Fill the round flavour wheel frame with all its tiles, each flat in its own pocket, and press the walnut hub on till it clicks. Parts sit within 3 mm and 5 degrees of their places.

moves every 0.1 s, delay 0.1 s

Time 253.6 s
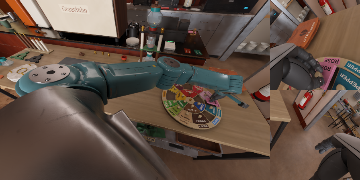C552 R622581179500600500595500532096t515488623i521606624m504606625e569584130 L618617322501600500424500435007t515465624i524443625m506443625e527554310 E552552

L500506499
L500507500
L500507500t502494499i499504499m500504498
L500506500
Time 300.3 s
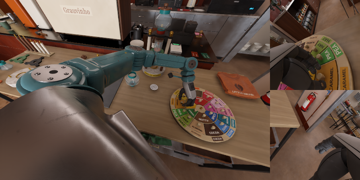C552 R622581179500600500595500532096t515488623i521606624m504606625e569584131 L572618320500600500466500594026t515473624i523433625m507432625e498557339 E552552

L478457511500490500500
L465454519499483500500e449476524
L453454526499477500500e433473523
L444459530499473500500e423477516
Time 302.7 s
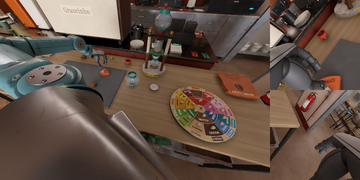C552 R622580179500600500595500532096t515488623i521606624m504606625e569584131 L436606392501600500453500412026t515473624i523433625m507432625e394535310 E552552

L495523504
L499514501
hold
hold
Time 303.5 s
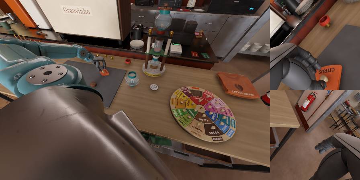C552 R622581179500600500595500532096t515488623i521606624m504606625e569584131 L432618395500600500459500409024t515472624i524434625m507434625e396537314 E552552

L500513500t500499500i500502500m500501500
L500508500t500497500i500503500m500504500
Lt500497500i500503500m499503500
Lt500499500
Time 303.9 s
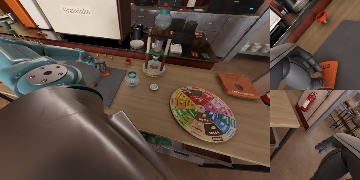C552 R622581179500600500595500532096t515488623i521606624m504606625e569584131 L432623394500600500459500409012t515467624i524440626m507439625e397537316 E552552

Lt500498499i500501499m500501499
Lt500494498i500503499m500503499
Lt501492498i499504499m500504499
L500499500
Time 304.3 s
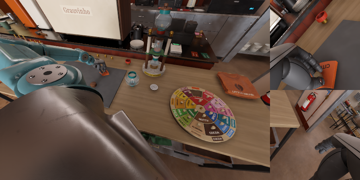C552 R622581179500600500595500532096t515488623i521606624m504606625e569584131 L432623394500600500459500409009t515465624i524441625m506441625e397537316 E552552

L500495500e498502497
L500490500e497500495
L500483500t500494498e496500494
L500478500
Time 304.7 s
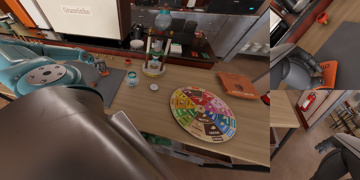C552 R622581179500600500595500532096t515488623i521606624m504606625e569584131 L432621394500600501459501409008t515464624i523442625m506442625e397538315 E552552

L500476500
L499477500
L500482500
L500487500
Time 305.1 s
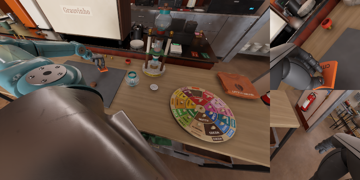C552 R622581179500600500595500532096t515488623i521606624m504606625e569584131 L432611395500600501459501409008t515464624i523442625m506442625e395536311 E552552

hold
L501498500
hold
hold
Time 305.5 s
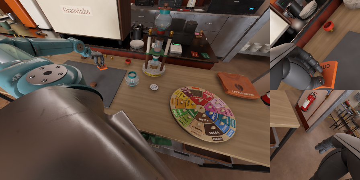C552 R622581179500600500595500532096t515488623i521606624m504606625e569584131 L432608394500600500459500409008t515464624i523442625m506442625e394535310 E552552

L500500500 B500499501
B504493508
B512480522
B521468536
B527459545
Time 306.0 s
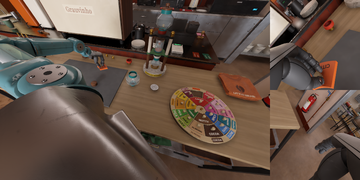C552 R622580179500600500595500531096t515488623i521606624m504606625e570584130 L432608394500600500459500409008t515464624i523442625m506442625e395535310 E552552

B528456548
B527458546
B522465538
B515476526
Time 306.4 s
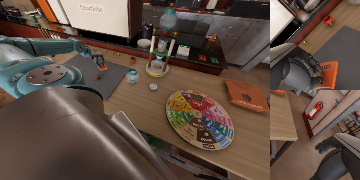C552 R622581179500600500595500531096t515488623i521606624m504606625e569584131 L432607395500600501459501409007t515464624i523442625m506442625e394535311 E552552

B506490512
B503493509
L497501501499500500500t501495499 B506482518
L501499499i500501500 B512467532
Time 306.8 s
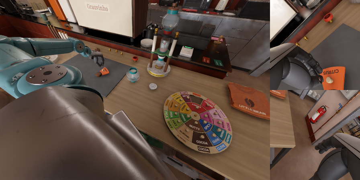C552 R622580179500600500595500532096t515488623i521606624m504606625e570584130 L432608394500600500459501409000t515460623i523444624m506444624e395535310 E552552

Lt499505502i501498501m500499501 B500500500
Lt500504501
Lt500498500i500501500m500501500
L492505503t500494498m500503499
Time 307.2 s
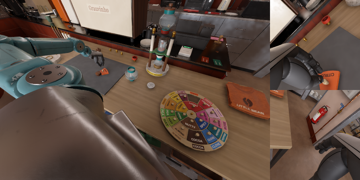C552 R621582179499600500595501532096t515488623i521606624m504606625e567584132 L432606395499600501459500409003t515461624i524443625m506444625e392535312 E552552

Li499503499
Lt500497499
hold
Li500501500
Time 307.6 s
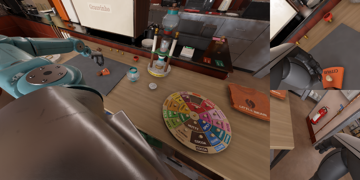C552 R621581179499600500595501532096t515488623i521606624m504606625e568584131 L432607395500600500459500409000t515457622i523446624m506446624e393535311 E552552

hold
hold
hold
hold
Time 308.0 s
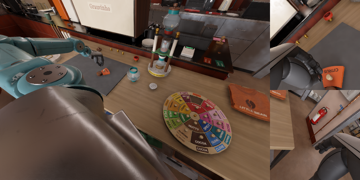C552 R622581179500600500595500532096t515488623i521606624m504606625e569584131 L432607395500600500459500409000t515457622i523446625m506446624e394535311 E552552

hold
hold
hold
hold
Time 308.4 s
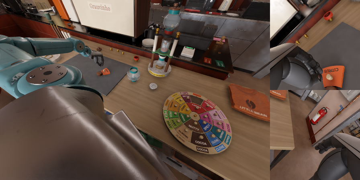C552 R622581179500600500595500532096t515488623i521606624m504606625e569584131 L432607394500600500459500409000t515457622i523446625m506446624e394535311 E552552

L500501500500501500500t500501500i500499500m500499500
L500503500500503500500t500508502i501494501m500493501
L501504501500508500500t500515502i501489501m500488501
L501504502500513500500t500515502i501489501m500488501
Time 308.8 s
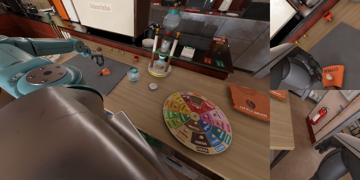C552 R622581179500600500595500532096t515488623i521606624m504606625e569584131 L432608394500600500457500410000t515459623i523444625m506444624e394536311 E552552

L501503503500519500500
L502501503500525500500
L503500504500528500500
L503501504501529500500
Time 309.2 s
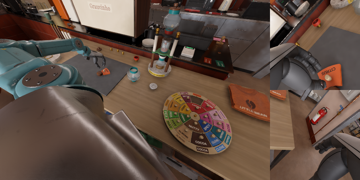C552 R622581179500600500595500532096t515488623i521606624m504606625e569584131 L432609395500600500435500424025t515473625i524433626m506433625e396541313 E552552

L502505504501527500500
L502509503500523500500
L502512503500517500500
L501514502500511500500
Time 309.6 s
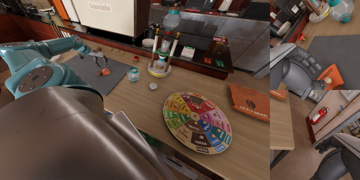C552 R622581179500600500595500532096t515488623i521606624m504606625e569584131 L433611397500600500411500454026t515474625i524433626m506432625e401545321 E552552

L500513500
L499509500
L499505500500500501500
hold
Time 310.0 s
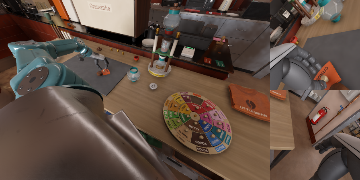C552 R622581179500600500595500532096t515488623i521606624m504606625e569584131 L434616397501600500407501463026t515474625i524433626m506432625e404547325 E552552

hold
hold
L501506500t500495500i500505500m500503500
L501511500t500493500i500507500m500508500
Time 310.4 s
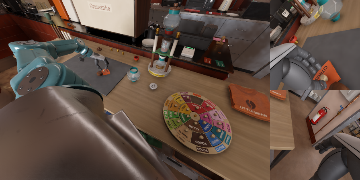C552 R622581179500600500595500532096t515488623i521606624m504606625e569584131 L434617397500600500407500463026t515473625i524433626m506433625e405546325 E552552

L501514500i500507500m500510500
L500513500t500494500i499506500m500505500
L500508500t500498499i499503499m500500499
Lt500494498i499505498m500502499
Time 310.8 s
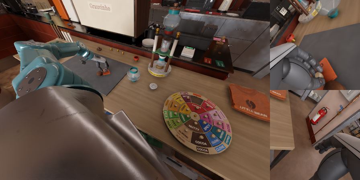C552 R622581179500600500595500532096t515488623i521606624m504606625e569584131 L434622397500600500407500463010t515466625i524441626m506441625e406547326 E552552

Lt500493498m500503499
Lt500494498i500503499
Lt501495499
hold
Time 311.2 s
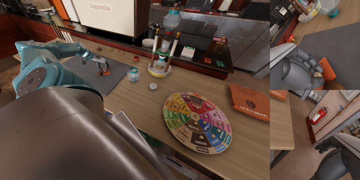C552 R622581179500600500595500532096t515488623i521606624m504606625e569584131 L434623397500600500407500463008t515465624i524443625m506441625e406547327 E552552

L500499500
L500496500
L500491500
L500484500
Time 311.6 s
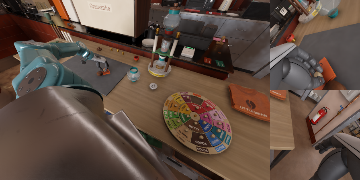C552 R622581179500600500595500532096t515488623i521606624m504606625e569584131 L434621397500600500407500463008t515465624i524443625m506441625e406547326 E552552

L499478500
L499475499
L500476499
L500482500
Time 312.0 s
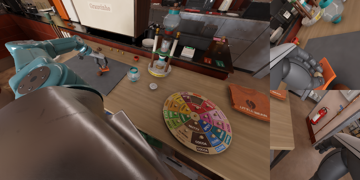C552 R622581179500600500595500532096t515488623i521606624m504606625e569584131 L434612397500600500407500463008t515465624i524443625m506441625e404546324 E552552

L500488500
L500494500
hold
hold
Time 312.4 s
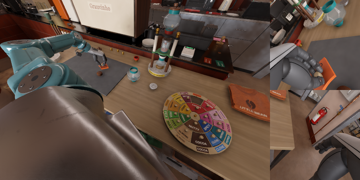C552 R622581179500600500595500532096t515488623i521606624m504606625e569584131 L434608397500600500407500463008t515465624i524443625m506441625e403545323 E552552

B500500499
B501496492
B503491484
B504491482
hold
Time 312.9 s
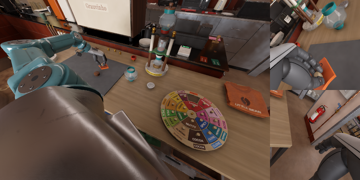C552 R622580179500600500595500531096t515488623i521606624m504606625e569584132 L434608397500600500407500463008t515465624i524443625m506441625e401545323 E552552

Lm500504498
L497501501500500499500
hold
L502499500
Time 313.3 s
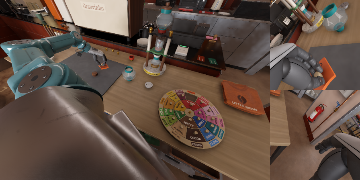C552 R622580179500600500595500531096t515488623i521606624m504606625e569584130 L434608397500600500407500463008t516465624i524443625m506442625e403545323 E552552

hold
hold
hold
hold
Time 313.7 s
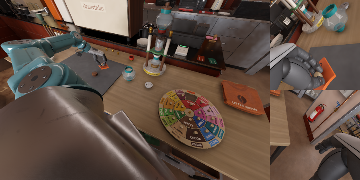C552 R622580179500600500595500532096t515488623i521606624m504606625e569584131 L434608398500600500407500463008t516465624i524443625m506442625e403545323 E552552

L500494500
L500488499500500501500
L503480495
L509472490
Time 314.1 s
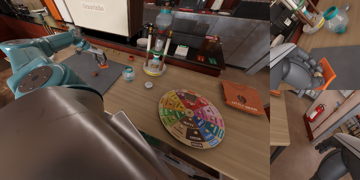C552 R622580179500600500595500532096t515488623i521606624m504606625e569584131 L434604397499600500407499463008t516465624i524443625m506442625e402544322 E552552

L518467479
L529466468500499500500
L540468457500498500500
L549472450499498499500t500494498e486494476
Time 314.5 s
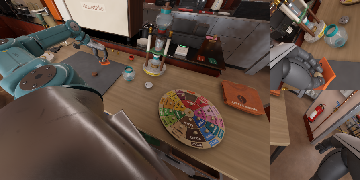C552 R622580179500600500595500531096t515488623i521606624m504606625e569584131 L443591387499600501407499462008t516465624i524443625m506442625e397542315 E552552

L556481448499497499500t500493498e491496483
L559490449499497499500m500504498e496494492
L562497451499496499500e502493504
L565499453499496499500e509493517
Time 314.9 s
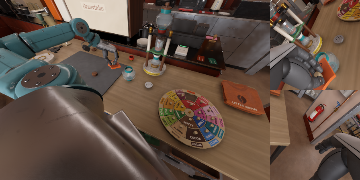C552 R622580179500600500595500531096t515488623i521606624m504606625e569584131 L467583365499600500409499458007t516464624i524443625m507442625e393539308 E552552

L567500456500495499500e518494531
L568501459499494499500e531499545
L570500464499494499500e544501556
L571500468500493499500
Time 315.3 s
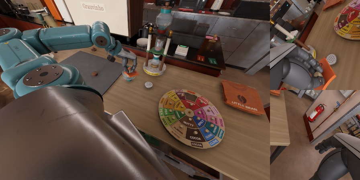C552 R622580179500600500595500531096t515488623i521606624m504606625e569584131 L495583347499600500413499451007t516464624i524443625m507442624e400537320 E552552

L573500471500492499500
L575500474499492499500e590503552
L576501478499491499500
L577502482500491499500
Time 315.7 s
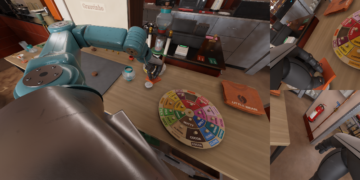C552 R622580179500600500595500531096t515488623i521606624m504606625e569583130 L526583335499600500419499442007t516464624i524443625m507442624e432538345 E552552

L578510485500491499500
L578520488500490500500
L577531492500490500500
L576538495501490499500e575519476
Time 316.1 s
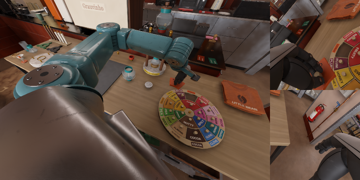C552 R622580179500600500595500531096t515488623i521606624m504606625e569583131 L559589330499600500428499431007t516464624i524443625m507442624e473540350 E552552

L569542498501491499500e564520471
L559544500500492499500e553522469
L542543502500494499500e536522473
L527538503500496499500e521519480
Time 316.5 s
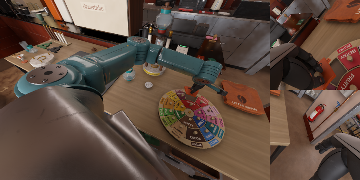C552 R622581179500600500595500531096t515488623i521606624m504606625e569584131 L587607329499600500437499422007t516464624i524443625m507442624e501549338 E552552

L512528502
L504520502
L501510502t500495499
L499504501t500496499i499502500m499503499
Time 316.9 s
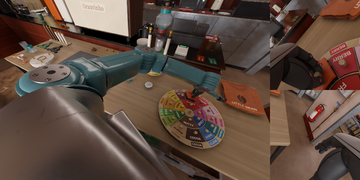C552 R622581179500600500595500532096t515488623i521606624m504606625e569584131 L592617330499600500439499420007t516465624i524443625m507442624e508555332 E552552

hold
hold
L500501500500502500500
L500502500500504500500
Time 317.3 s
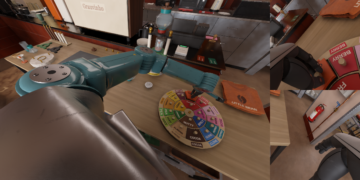C552 R622581179500600500595500532096t515488623i521606624m504606625e569584131 L592618330499600500439500421008t516465624i524443626m506442625e508556332 E552552

L500503500500504500500
L500503501
L500504500
L500505500
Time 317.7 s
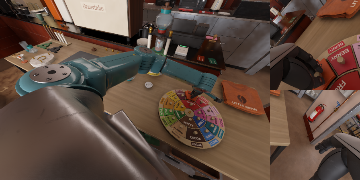C552 R622581179500600500595500532096t515488623i521606624m504606625e569584131 L592619330499600500436500423008t516465624i524443626m506442625e507556333 E552552

L500506500
L500505500
L500504500
L500503500
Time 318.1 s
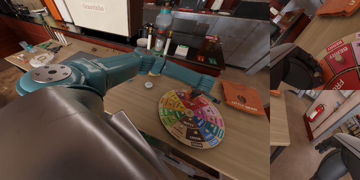C552 R622581179500600500595500532096t515488623i521606624m504606625e569584131 L592621330499600500436500423008t516465624i524443626m506442625e507557332 E552552

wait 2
Lt500497499i500501499m500502499
Lt500499500i500501500m500501500
Lt500501500i500499500m500499500
Lt500501500i500499500m500498500
Lt500502500i500498500m500498500
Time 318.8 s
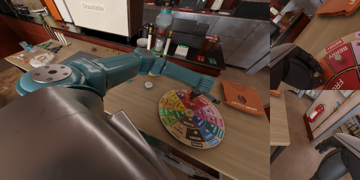C552 R622581179500600500595500532096t515488623i521606624m504606625e569584131 L592622330499600500436500423010t516466625i524442626m506441625e507558332 E552552

Lt500503500i500497500m500497500
Lt500506500i500493500m500494500
Lt500510500i500488500m500489500
Lt500514500i500485500m500485501
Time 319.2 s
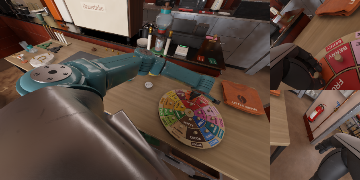C552 R622581179500600500595500532096t515488623i521606624m504606625e569584131 L592622330499600500436500423019t515470625i524437626m506436625e507558332 E552552

Lt500517500i500483500m500483501
Lt500513500i500487500
hold
Lm501497500
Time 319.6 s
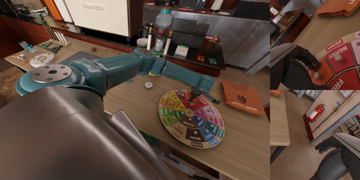C552 R622581179500600500595500532096t515488623i521606624m504606625e569584131 L592622330499600500436500423055t515488625i524418626m506418626e507558332 E552552

hold
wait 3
L500499500
L500498500
L500493500
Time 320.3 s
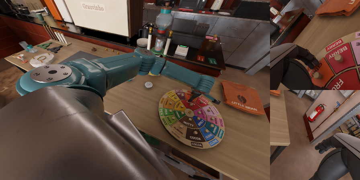C552 R622581179500600500595500532096t515488623i521606624m504606625e569584131 L592622330499600500436500423058t515490625i524417626m507416626e507558332 E552552

L499487500
L498477501
L494467502e493482510
L482459506500502500500e481477519
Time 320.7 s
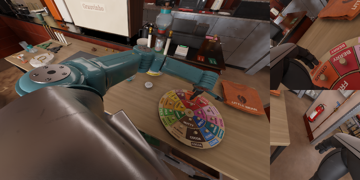C552 R622581179500600500595500532096t515488623i521606624m504606625e569584131 L591614330500600500436500423058t515490625i524417626m507416626e506555333 E552552

L468455511500504500500e467475526
L452454517500506500500e449475531
L440455521500507500500e436476530
L431461524500508501500e426480525
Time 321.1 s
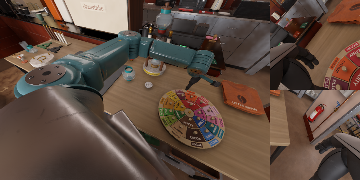C552 R622581179500600500595500532096t515488623i521606624m504606625e569584131 L575595335501600501431501428058t515490625i524417626m507416626e493545343 E552552

L428469524499508501500e419485517
L427480525499509501500e415491507
L427490525499509501500e415495496
L426496525500508501500
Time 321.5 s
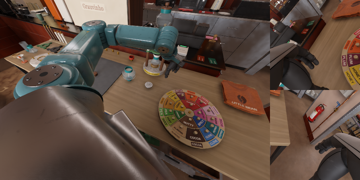C552 R622581179500600500595500532096t515488623i521606624m504606625e569584131 L545584346500600500422500437058t515490625i524417626m507416626e460539351 E552552

L427499525500508500500
L427501524499509501500
L428500525499509501500
L428500525500508501500e439498456
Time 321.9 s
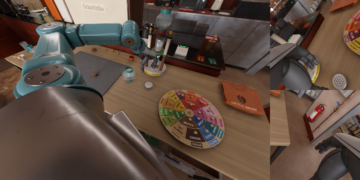C552 R622581179500600500595500532096t515488623i521606624m504606625e569584131 L514584356500600500415500447058t515490625i524417626m507416626e424538341 E552552

L427500525500508500500e448501453
L428500525500508500500e461502457
L428500525500509501500e470502462
L428501525500509501500e478504468
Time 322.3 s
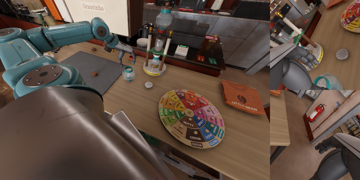C552 R622580179500600500595500532096t515488623i521606624m504606625e569584131 L483583367501600500410500457058t515490625i524417626m507416626e401537322 E552552

L428503524500509501500e485506476
L428510524500509501500e491508484
L428519525500509501500e496510492
L428530525500509501500
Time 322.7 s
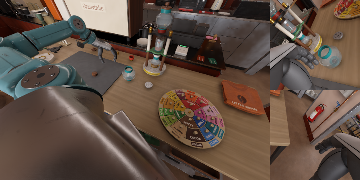C552 R622580179500600500595500532096t515488623i521606624m504606625e569583131 L452586377501600499405500469058t515490625i524417626m507416626e394539311 E552552

L430537524501509501500
L436542522501508501500
L446543519500507501500
L462541514500505502500
